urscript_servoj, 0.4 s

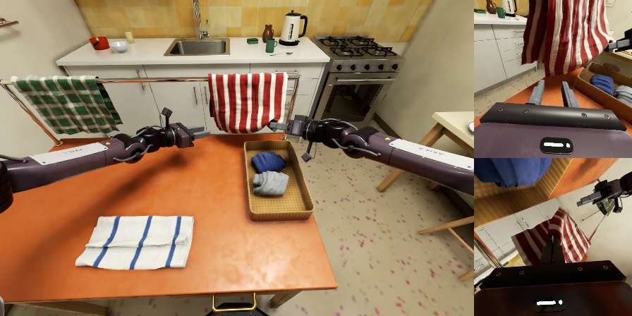R joints 86 54 -105 85 2 20 -63, 692 -135 1006, 59 76 -28, -56 63 54, 2. L joints 85 45 -114 74 11 21 -88, 718 130 959, 59 -75 -29, -77 -64 8, 34. Torso joints 699. Base. Head 0 46. Camera 138 0 1411, 69 0 -72, 0 -100 0
servoj([1.4983, 0.9349, -1.8376, 1.4788, 0.0287, 0.3418, -1.0913]) # right
rq_move(250) # right
servoj([1.4890, 0.7836, -1.9941, 1.2851, 0.1961, 0.3749, -1.5285]) # left
rq_move(175) # left
set_torso([0.699])
set_base([0.000, 0.000, 0.0000])
set_head([0.0000, 0.8004])

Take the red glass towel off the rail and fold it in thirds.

servoj([1.4979, 0.9354, -1.8372, 1.4790, 0.0291, 0.3426, -1.0902]) # right
rq_move(255) # right
servoj([1.4839, 0.7784, -2.0135, 1.2641, 0.2196, 0.3852, -1.5899]) # left
set_base([0.000, 0.000, -0.0003])
